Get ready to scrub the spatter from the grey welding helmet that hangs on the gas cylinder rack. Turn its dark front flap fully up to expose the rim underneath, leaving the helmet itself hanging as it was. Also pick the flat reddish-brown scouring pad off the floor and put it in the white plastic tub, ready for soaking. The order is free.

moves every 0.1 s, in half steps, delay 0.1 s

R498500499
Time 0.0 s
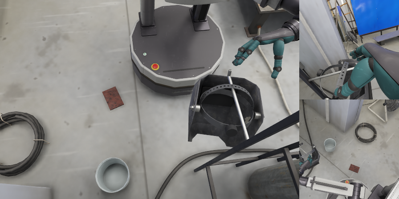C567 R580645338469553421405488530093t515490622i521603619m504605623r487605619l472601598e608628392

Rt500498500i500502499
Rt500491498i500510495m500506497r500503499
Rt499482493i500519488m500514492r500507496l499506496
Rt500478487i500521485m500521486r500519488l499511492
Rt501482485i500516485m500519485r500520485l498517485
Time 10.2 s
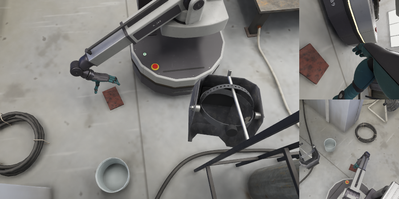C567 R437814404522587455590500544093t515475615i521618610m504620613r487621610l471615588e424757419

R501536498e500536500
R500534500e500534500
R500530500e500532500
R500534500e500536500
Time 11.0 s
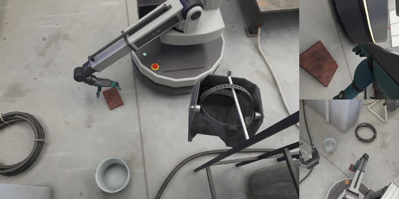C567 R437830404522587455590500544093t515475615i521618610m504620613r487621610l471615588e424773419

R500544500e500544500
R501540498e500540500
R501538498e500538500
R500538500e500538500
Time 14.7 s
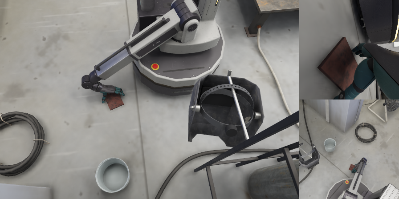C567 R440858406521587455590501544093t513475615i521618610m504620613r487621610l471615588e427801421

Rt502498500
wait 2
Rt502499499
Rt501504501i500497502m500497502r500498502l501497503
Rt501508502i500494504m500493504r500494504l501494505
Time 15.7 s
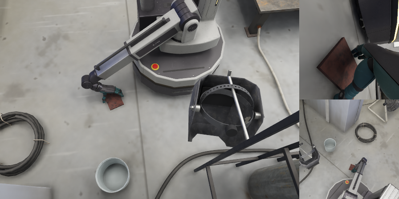C567 R440857406522587455590500544093t514480618i521612615m504609621r487611617l472604596e426800421

Rt501508503i501490504m500495501r500494501l500498502
R501504498t502509503
R502504497t502512503l500498501
R502502497t502517504i501490504m500497501
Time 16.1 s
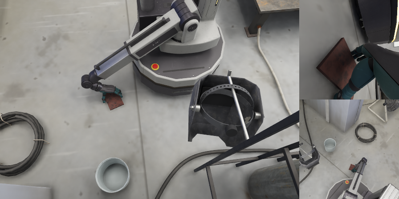C567 R440856406522587455590500544093t513482619i520608617m504603623r488603619l472601599e426800421

Rt502532504i501483505m500493501r500496500l500497502
Rt504545501i500476505m500488501
R503506499r500496500l500497501
Rt505526500i501483503m500493499r500495500l500496502
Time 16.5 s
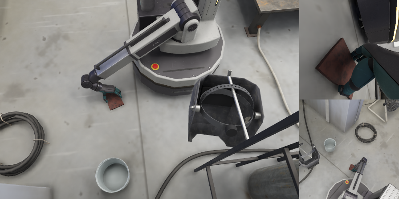C567 R440856406522587455590501544076t510505623i520598621m504595624r488599619l472598601e426799421

Rt506510499i501487502m500494499r500493500l500494503
Rt506502500i501491502m500496499r500491500l500493503
Rt506498500i502493502m500498500
R501506498t506510498i501485502m500492499r500493500l501494502
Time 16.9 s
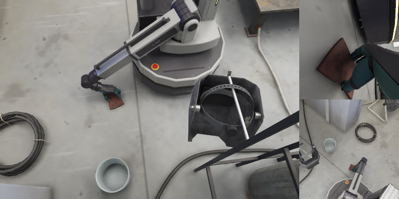C567 R440856406522587455590500544066t509511623i519595622m504590623r488590619l472590604e426799421

R500500500t507523496i501478502m500488499r500493500l501494502
R498494499t507534491i501473501m500486498r500495500
Rt505531491i501474499m500488498r500496500l500496501
Ri500482498m500490499r500495500l500496501
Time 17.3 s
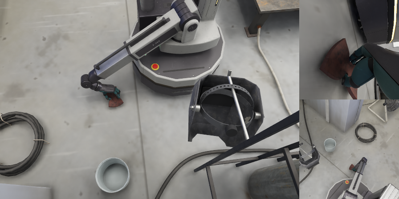C567 R440854406522587455590500544032t514531618i520577624m504579622r488583619l473584606e426798421

Rt504514495i500482496m500488499r500493500l500494501
Rt502507498r500491500l500492501
Ri501487496m500492499r500492500l500492501
R498504499500500500500t502508497i500484495m500490498r500491500l500491501
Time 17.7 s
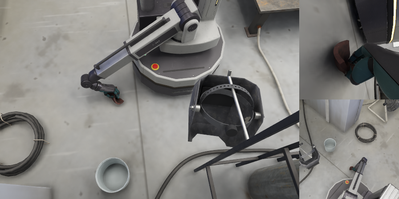C567 R440854406522587455590500544004t516547613i520565622m504568621r488574619l473576607e426798421

Rt502509496i500484495m500490498r500490500l500490500
Rt502510496i500484496m500492499r500491500l500492500
R500500500t502511495i500483496m500493499r500493500l500494500
Rt502512494i500482495m500493498r500495500l500495500
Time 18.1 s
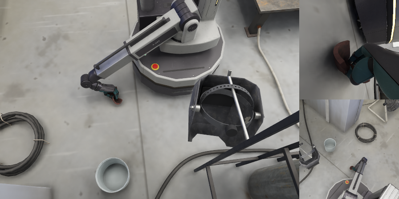C567 R440854406523587455590499544000t517548614i520563622m504560620r488563619l472565608e426798421

Rt502514493i500480494m501492498r500495500l500495500
R500504500500500500500t503515492i500479493m501491498r500495500l500495500
Rt503516492i500478493l500496500
Rm500491497r500497500
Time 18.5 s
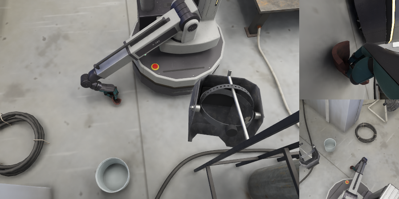C567 R440853406523587455590499544000t517548615i520562622m504558621r488557620l472559608e426797421

Rt502517490i499477492m500491496r500497500l500498500
Rt502518490m500490496r500497500l500498500
Rt502517491m501491497l500497500
Rt502515492i502478493m501492497
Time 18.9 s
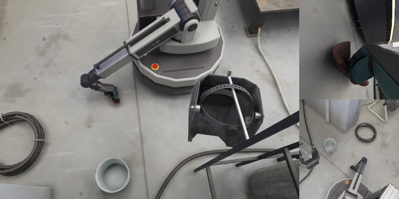C567 R440853406523587455590499544000t517548615i517562622m503555621r488554620l472556607e426797421

Rt502514493i503479493m501493497r500499500
R501502498t502516491i503478492m501492496
R500488500t503520489i501476492m501491496
R500474500500500500500i500476491
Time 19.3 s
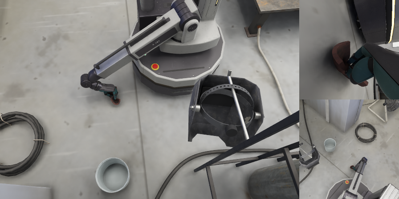C567 R440853406523587455590499544000t518547616i522561622m504555622r488553620l472554607e426797421

R500458500t502521488m500490496r500499500l500499500
R499450495497496501500t503525486i493476490m501487495r500495500l500496499
R494462478492484505500t503521489i499475491m501488496
R491476460488472509500t502514494i501480493m501491497
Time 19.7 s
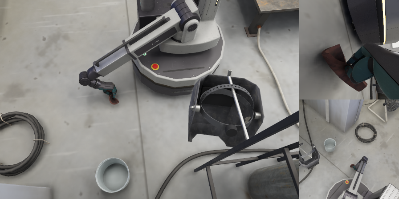C567 R440844406523586455589500546000t517548617i520561622m505555623r487550620l472552607e427790421

R490480443483462513500t500507498i500484495m499493497
R488474434479456515500
R487470432479454515500t500512495i497484495m500493497
R488470430479454515500t501516492i498483494m501492496
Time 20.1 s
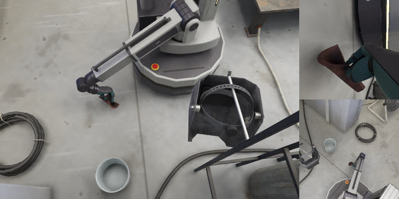C567 R438839393529583452571516569000t517544619i522559622m504554623r488548620l472550606e427784409

R487470429479454515500t501513494i499485495m501493497
R487470429477454514500t500511495i499486495m500494497
R487468432477454514500
R489466433479454515500t501513494
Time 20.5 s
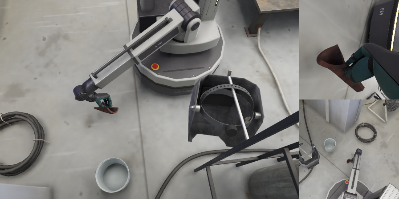C567 R435833378537578450542534584000t517544619i522558622m504554623r488548620l472550606e428776393

R490464431478452517500t500512495
R490464431479452515500t501513494
R490464431479454515500
R492462432479454515500t500512495i498487496
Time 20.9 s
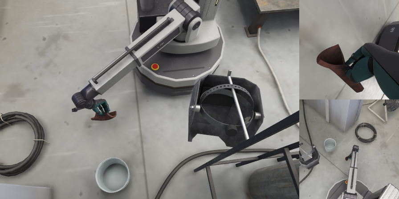C567 R433825364546576454506549587000t517544620i522558622m503553623r488548620l472550606e431767380

R492462435481454516500t501513494i498486495
R495462434481454516500t501517492i498483494m501493496
R495460434481452516500t502520489i499481493m501492496
R497460435481452516500t503523487i499480492m501491495
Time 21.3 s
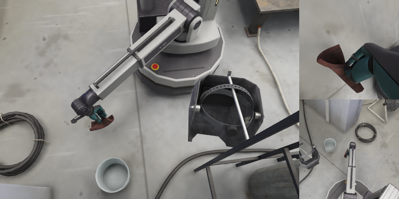C567 R431817350552575460471560575000t516544620i521558622m503553623r488548620l472550606e435759368

R500460434481454516500t503526485i497478491m501490495
R501462436481454516500t504529482i494476490m502487494
R503462437483454518500
R504464435484452519500i497475489
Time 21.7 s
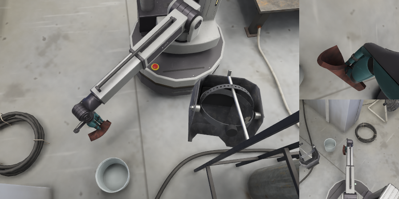C567 R431809337556577469441563551000t515546619i522557622m507554624r488548620l472550606e439750359

R507462434483452520500t505529482
R510460436483452520500
R514460438485454521500
R516460435487454522500
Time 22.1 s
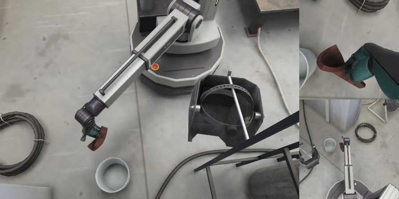C567 R432801324553583480419556519000t516546619i523557622m508555624r488548620l472550606e445743351

R520468432487454522500
R523472434488454523500
R528476433488454523500
R532480431490454524500
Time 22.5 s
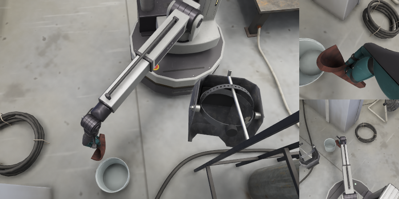C567 R436794310543590490410542485000t516546619i523557622m508555624r488548620l472550606e453738343

R538488429491454527500
R543496428492456528500
R547502426494456529500
R550506425494456529500
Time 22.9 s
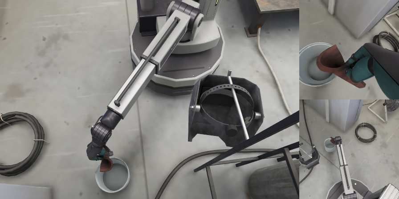C567 R443792295527596498415523453000t516546619i523557622m508555624r488548620l472550606e464737334

R554514425494456529500
R552522429494460529500
R543522444497468524500
R530516462497478517500
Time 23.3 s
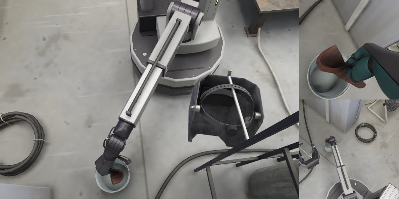C567 R453795279506600500430504429000t516546619i523557622m509555624r488548620l472550606e477741325

R516508481498490508500
Rt504526484i497477490m496486493
Rt504523487i497479492m496487494
Rt503516493i498484494m499489495
